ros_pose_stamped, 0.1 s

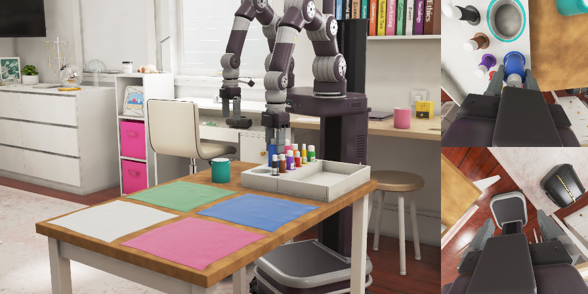R 332 -110 160, 0 0 -100, 0 -100 0, 94. L 382 354 110, 1 1 -100, 18 -98 -1, 43. Base. Camera 1255 1928 465, -39 -90 -19, -92 40 -2
right_pose: {position: {x: 0.3323, y: -0.1100, z: 0.1599}, orientation: {x: 1.000, y: 0.000, z: -0.001, w: 0.001}}
right_gripper: {position: 0.0940}
left_pose: {position: {x: 0.3820, y: 0.3541, z: 0.1096}, orientation: {x: -0.996, y: -0.088, z: -0.004, w: 0.003}}
left_gripper: {position: 0.0426}
base: {forward: 0.0000, left: 0.0000, turn_left: 0.000}

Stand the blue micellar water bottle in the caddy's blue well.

right_pose: {position: {x: 0.3324, y: -0.1100, z: 0.1599}, orientation: {x: 1.000, y: 0.000, z: -0.001, w: 0.000}}
left_pose: {position: {x: 0.3819, y: 0.3538, z: 0.1100}, orientation: {x: -0.996, y: -0.089, z: -0.005, w: 0.003}}
left_gripper: {position: 0.0601}
